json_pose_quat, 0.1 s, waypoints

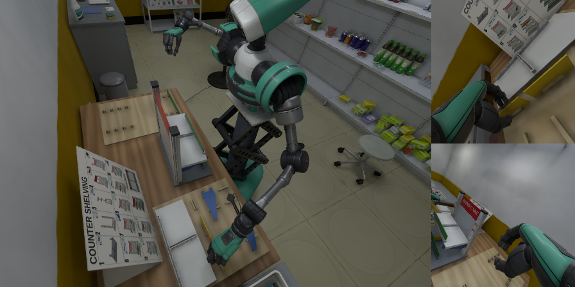R 300 -354 1091, 33 41 -85, 75 43 50, 24, tips 15 27 124, 24 66 125, 6 66 125, -10 41 66, -21 39 60. L 456 559 794, 9 25 -96, -99 -3 -10, 25, tips 15 -27 125, 24 -67 125, 7 -67 125, -10 -40 66, -21 -39 60. Base. Camera 606 669 1582, -36 -56 -75, -89 45 9
{"right": {"position": [0.300, -0.354, 1.091], "rotation": [0.051, 0.462, 0.843, 0.268], "gripper": 0.024, "thumb": [0.015, 0.027, 0.124], "index": [0.024, 0.066, 0.125], "middle": [0.006, 0.066, 0.125], "ring": [-0.010, 0.041, 0.066], "little": [-0.021, 0.039, 0.060]}, "left": {"position": [0.456, 0.559, 0.794], "rotation": [0.124, -0.715, 0.686, 0.055], "gripper": 0.025, "thumb": [0.015, -0.027, 0.125], "index": [0.024, -0.067, 0.125], "middle": [0.007, -0.067, 0.125], "ring": [-0.010, -0.040, 0.066], "little": [-0.021, -0.039, 0.060]}, "base": [0.000, 0.000, 0.000]}

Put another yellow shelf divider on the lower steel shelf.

{"right": {"rotation": [0.054, 0.467, 0.842, 0.264], "gripper": 0.023, "index": [0.023, 0.065, 0.125], "middle": [0.006, 0.065, 0.125], "ring": [-0.010, 0.041, 0.065]}, "left": {"position": [0.456, 0.559, 0.786], "rotation": [0.125, -0.715, 0.686, 0.056], "gripper": 0.022, "thumb": [0.015, -0.030, 0.125], "index": [0.024, -0.064, 0.125], "middle": [0.007, -0.065, 0.125], "ring": [-0.010, -0.041, 0.067]}}
